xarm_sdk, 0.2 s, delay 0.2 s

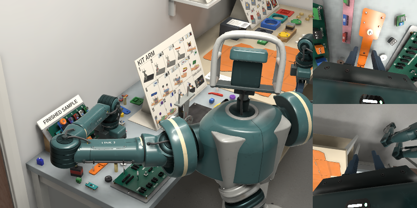R 271 -411 959, 0 0 -100, -84 55 0, 40. L 348 330 824, 0 0 -100, -82 -58 0, 40. Base. Camera -1003 693 1935, 78 -31 -54, -37 -93 0
right.set_servo_cartesian([271.2, -410.7, 959.0, -179.8, 0.1, -123.2])
right.set_gripper_position(311)
left.set_servo_cartesian([348.1, 330.3, 824.1, -179.9, -0.3, -54.9])
left.set_gripper_position(311)
base.move(0.0, 0.0, 0.0)

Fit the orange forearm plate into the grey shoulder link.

right.set_servo_cartesian([271.2, -410.7, 958.9, -179.8, 0.1, -123.2])
left.set_servo_cartesian([348.0, 330.3, 812.4, -179.8, -0.3, -54.9])
base.move(0.0, -0.1, 0.0)
